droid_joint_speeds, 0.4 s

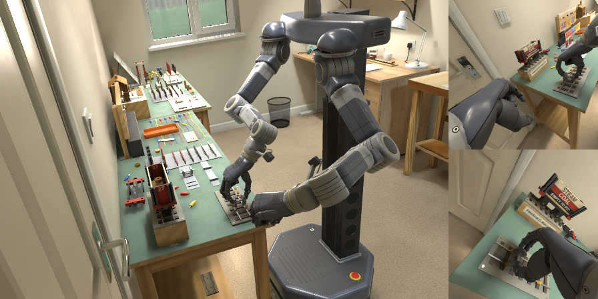R joints -28 55 -67 62 12 -87 86, 442 201 63, 0 1 -100, 100 -4 0, 37, tips 15 20 124, 24 72 125, 6 73 125, -10 43 56, -22 42 50. L joints 81 54 -56 62 96 -89 -58, 451 448 141, 3 -40 -92, -83 51 -25, 18, tips 15 -24 124, 15 -69 125, 6 -43 74, -10 -40 66, -22 -39 60. Torso joints 613. Base. Camera 732 1147 719, -24 -87 -43, -94 32 -11

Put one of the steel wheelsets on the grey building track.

[-0.01, -0.03, -0.01, -0.04, -0.02, 0.05, 0.02, 0.77, 0.000, 0.000, 0.000, 0.000, 0.000, 0.000, 0.000, 0.000, 0.000, 0.000, 0.000, 0.000, 0.000, 0.000, 0.000, 0.00, 0.00, 0.00, 0.00, 0.00, 0.00, 0.00, 0.82, 0.000, 0.000, 0.000, 0.000, 0.000, 0.000, 0.000, 0.000, 0.000, 0.000, 0.000, 0.000, 0.000, 0.000, 0.000, 0.000, 0.000, 0.000, 0.000]
